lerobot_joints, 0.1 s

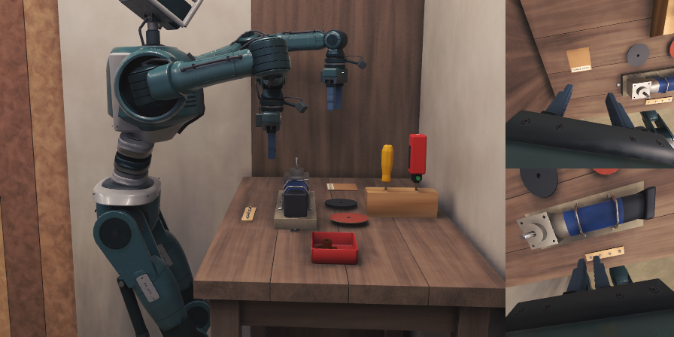R joints 104 24 -103 116 -81 78 -84, 355 -42 170, 0 1 -100, -11 -99 -1, 15. L joints 112 33 -109 65 110 -92 2, 573 246 278, 0 -1 -100, -47 -88 0, 62. Torso joints 434. Base. Camera 261 -1748 448, 2 98 -18, 100 -2 0
{"right_j1.pos": 104.2, "right_j2.pos": 24.4, "right_j3.pos": -102.8, "right_j4.pos": 116.3, "right_j5.pos": -81.5, "right_j6.pos": 77.6, "right_j7.pos": -84.2, "right_grip.pos": 13, "left_j1.pos": 112.4, "left_j2.pos": 32.5, "left_j3.pos": -108.8, "left_j4.pos": 64.9, "left_j5.pos": 109.9, "left_j6.pos": -92.1, "left_j7.pos": 1.7, "left_grip.pos": 56, "t1.pos": 433.8, "forward.pos": 0.0, "left.pos": 0.0, "turn_left.pos": 0.0}

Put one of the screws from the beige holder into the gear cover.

{"right_j1.pos": 103.8, "right_j2.pos": 32.0, "right_j3.pos": -106.4, "right_j4.pos": 126.9, "right_j5.pos": -85.8, "right_j6.pos": 75.4, "right_j7.pos": -81.2, "right_grip.pos": 13, "left_j1.pos": 112.5, "left_j2.pos": 32.5, "left_j3.pos": -108.8, "left_j4.pos": 64.9, "left_j5.pos": 109.9, "left_j6.pos": -92.2, "left_j7.pos": 1.7, "left_grip.pos": 56, "t1.pos": 433.0, "forward.pos": 0.1, "left.pos": 0.0, "turn_left.pos": 0.0}
